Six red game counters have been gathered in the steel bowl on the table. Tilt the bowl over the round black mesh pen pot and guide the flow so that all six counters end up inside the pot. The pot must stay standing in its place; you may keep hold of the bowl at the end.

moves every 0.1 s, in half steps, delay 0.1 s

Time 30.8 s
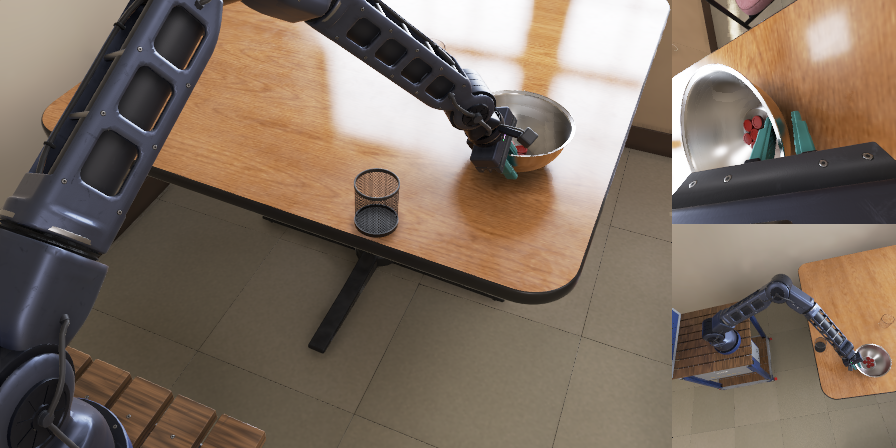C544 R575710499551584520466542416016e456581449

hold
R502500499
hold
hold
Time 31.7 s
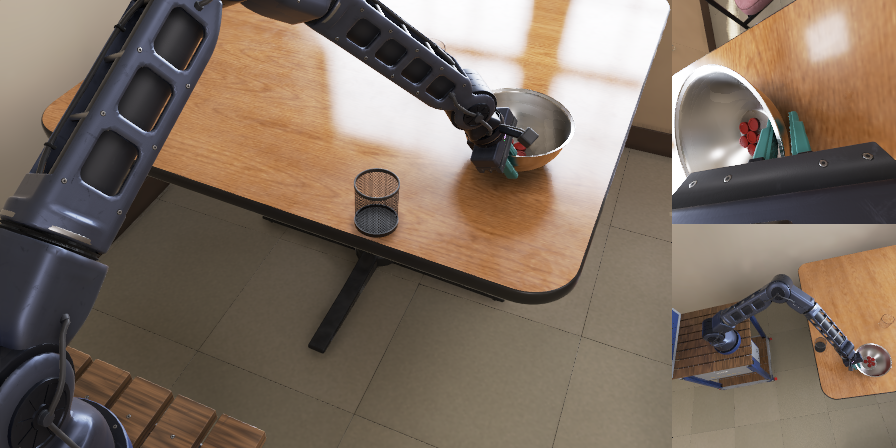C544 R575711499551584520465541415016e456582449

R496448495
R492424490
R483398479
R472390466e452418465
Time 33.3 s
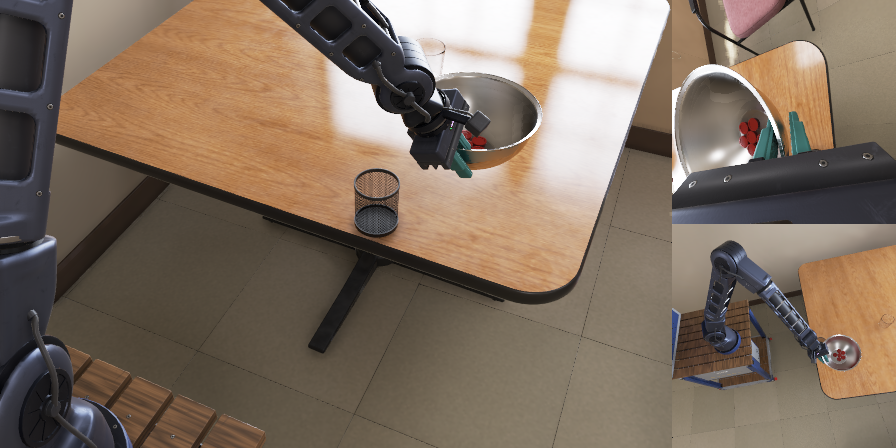C544 R541672453550585517465538414016e430534415

R446502427490500497500
R465500449492502497500
R482500475
hold
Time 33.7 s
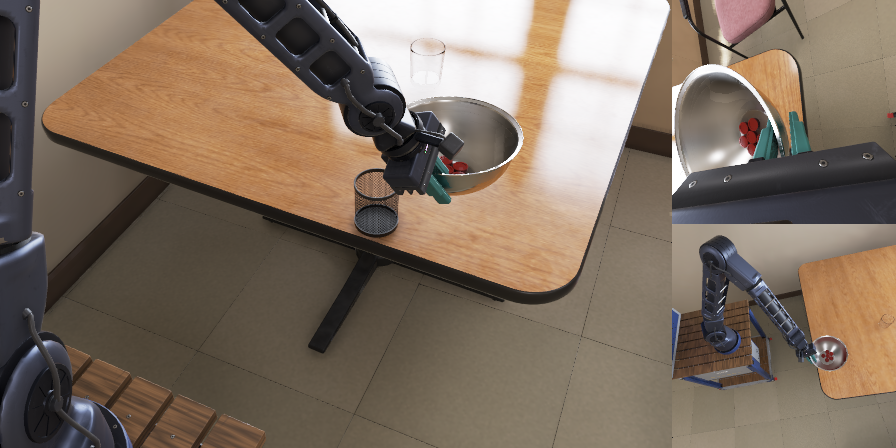C544 R532672440552585512465534413016e422529409

hold
R500498500
hold
R499498498
R491496488497500497500
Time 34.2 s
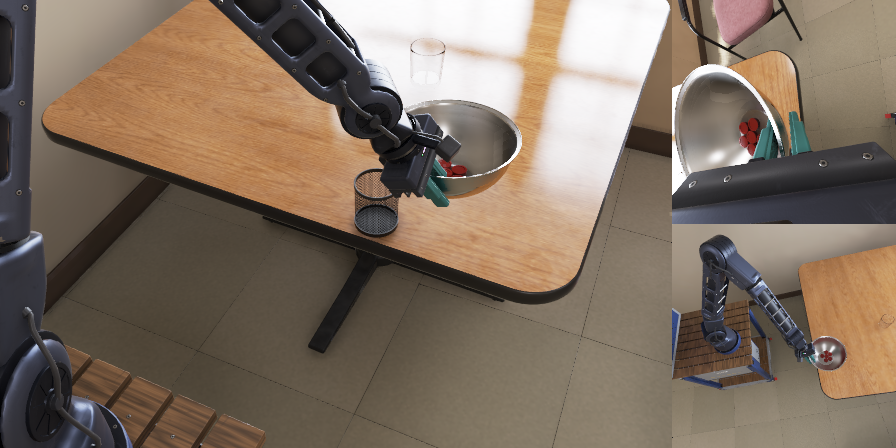C544 R532673440552585512465533412016e422529409

R481496473494500496500
R471494458486498492500
R465494443479500489500
R461492444472500487500
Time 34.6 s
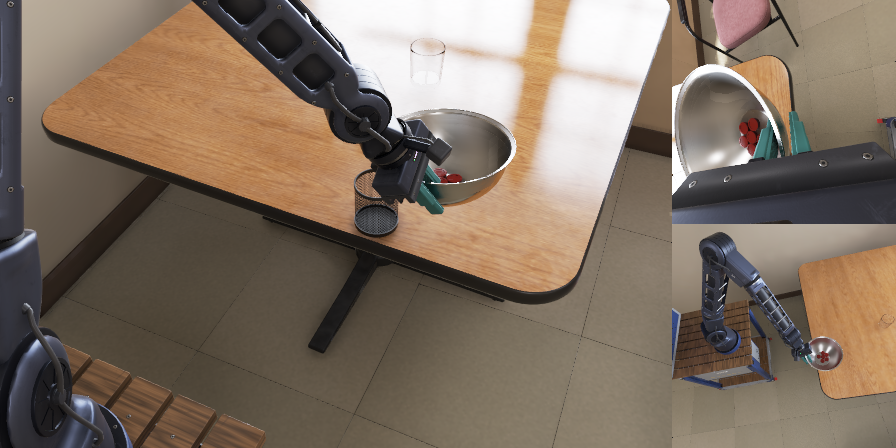C544 R528672434554584507467529410016e417529411

R462488446468500484500e372562590
R468482457466500483500e364580598
R471478468463500482500e358602604
R476474482460502481500e357622607
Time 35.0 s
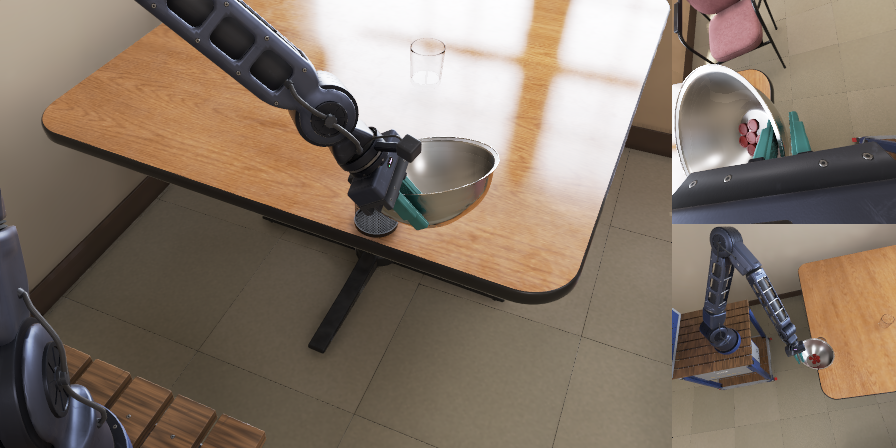C544 R522670425561579490468512406016e395539426

R477474492460500481500
R480472503460500481500
R479472512460500481500
R480470521460500481500
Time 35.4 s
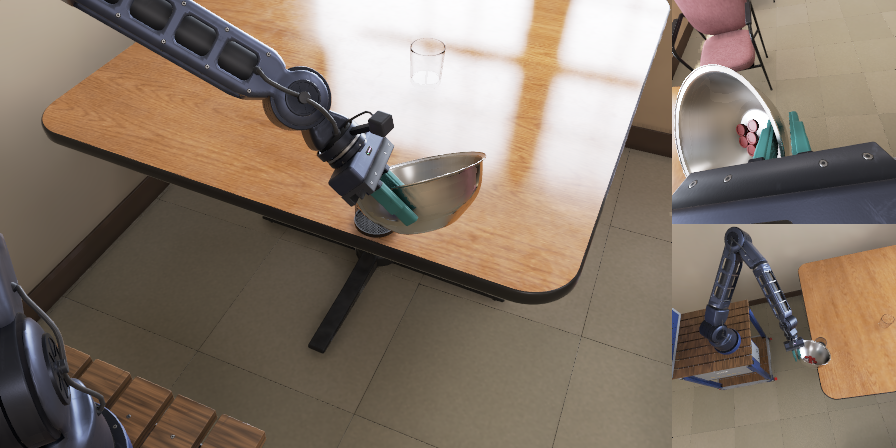C544 R518666424569567471469492405016e371561444

R480470527460500481500
R481470533460500481500
R481470540460500481500
R481470544460500481500e431668531
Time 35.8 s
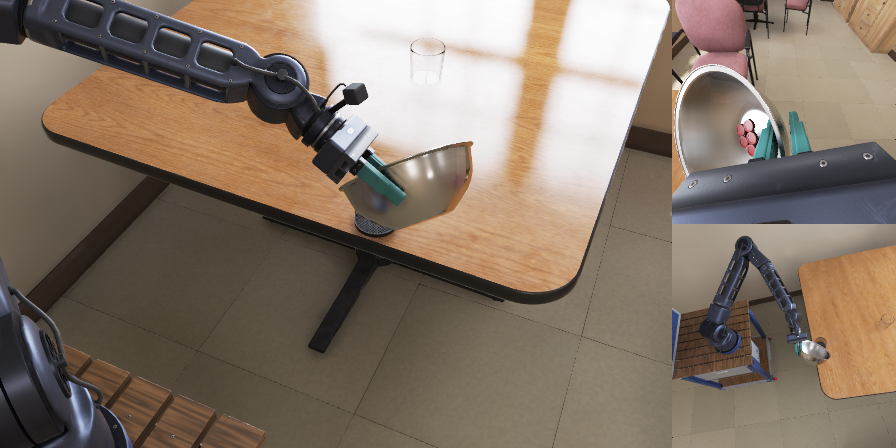C544 R514661429575549456467471410016e353590455

R480470548460500481500e440662521
R478470549460500481500e449652513
R478472549463500482500e459634505
R478474549466500485500e468620501
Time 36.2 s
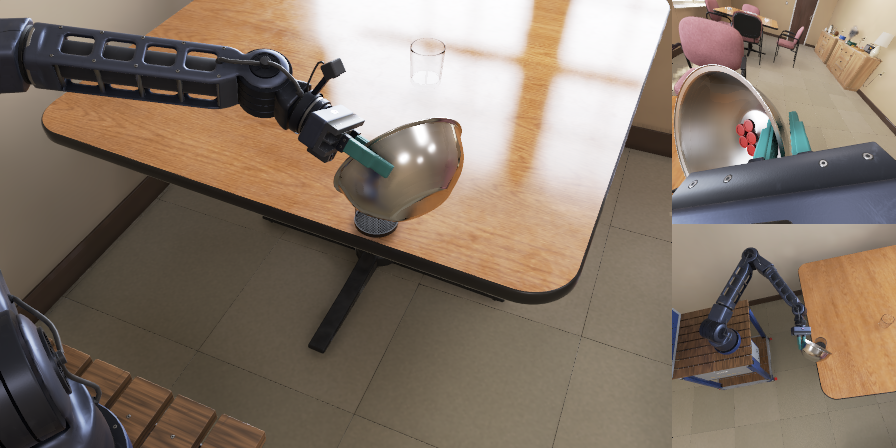C544 R511655437579528446462453420016e341619460

R479476547469500486500e476606499
R481480544471500486500e481596496
R482480543473500487500e485586495
R484482541473500487500e490580495
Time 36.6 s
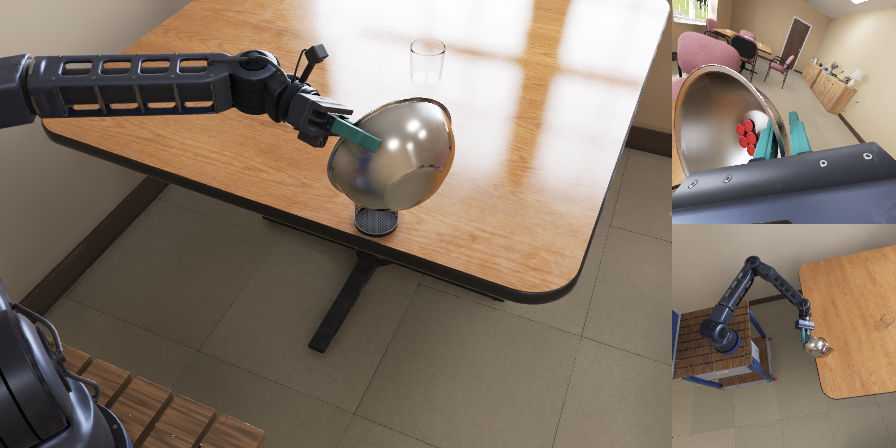C544 R507651446581510442458442431016e336638460

R484482541474500489500e492576495
R484486541474500489500
R482488543474500489500
R482490541475500486500
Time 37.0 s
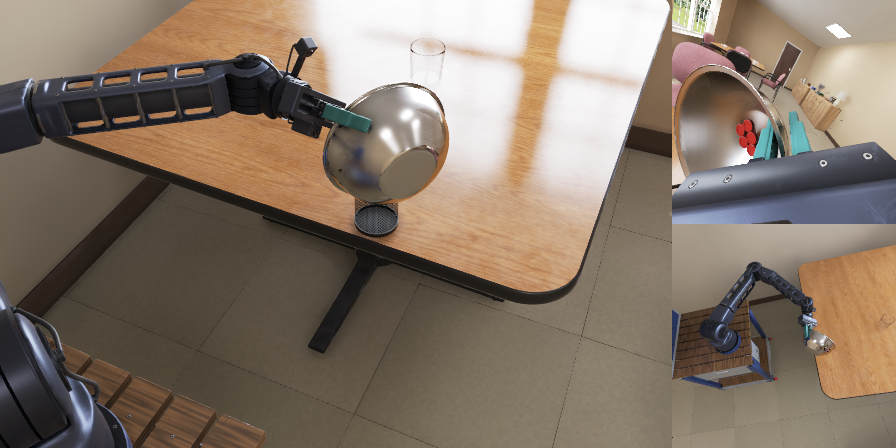C544 R504648454581494442453433442016e334655458

R482492541476500488500
R484492536479498489500
R487494528482500492500
R492496518489500494500
